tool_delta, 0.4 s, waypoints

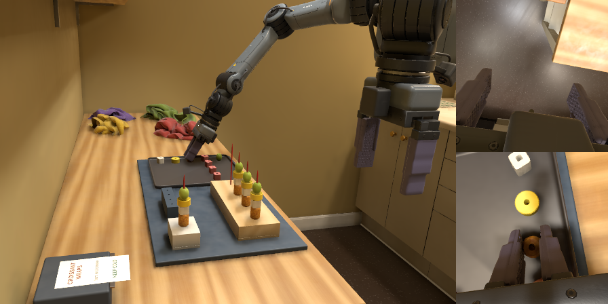R -117 432 1325, -48 87 -13, -26 0 96, 22. L 226 178 514, 0 100 0, -27 0 96, 94. Base. Camera 471, 1 30 95, 100 -4 0

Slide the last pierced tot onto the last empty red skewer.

R511483471500500500499 B500500500
